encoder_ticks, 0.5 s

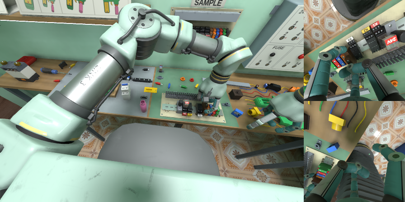R joints 107 84 -98 130 -123 118 7, 325 -402 80, 0 0 -100, -100 1 0, 78, tips 0 26 108, 50 29 147, -50 29 147. L joints 106 -18 -107 72 -88 88 147, 396 -197 52, -11 0 -99, 1 100 0, 45, tips 0 -27 106, 29 -13 149, -30 -12 149. Torso joints 245. Base. Head 7 55. Camera 96 5 470, 57 7 -82, 12 -99 0
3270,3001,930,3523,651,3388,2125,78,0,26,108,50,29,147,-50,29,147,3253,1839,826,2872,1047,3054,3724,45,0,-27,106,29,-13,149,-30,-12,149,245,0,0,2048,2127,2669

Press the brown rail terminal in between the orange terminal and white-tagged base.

3270,3001,930,3522,651,3388,2125,78,0,25,105,50,28,147,-50,29,147,3247,1836,821,2876,1041,3045,3735,30,0,-27,105,14,-11,146,-15,-10,146,245,0,0,2048,2127,2669
